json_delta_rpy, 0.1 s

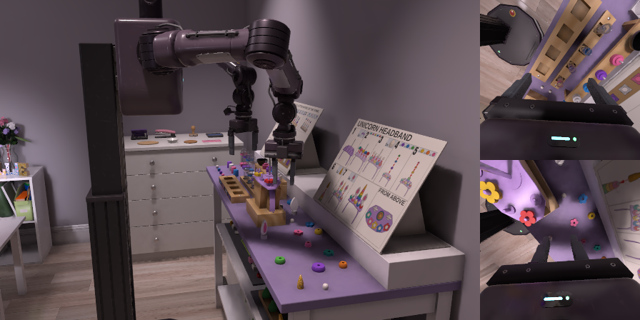R 425 -180 165, 0 0 -100, 90 -44 0, 40. L 384 218 182, -1 0 -100, 86 51 0, 110. Base. Camera 57 -1337 514, 19 95 -23, 98 -20 -1

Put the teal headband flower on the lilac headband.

{"right": {"position": {"x": 8.0, "y": -19.2, "z": -10.3}, "rotation": {"roll": 0.0, "pitch": 0.1, "yaw": -2.6}}}
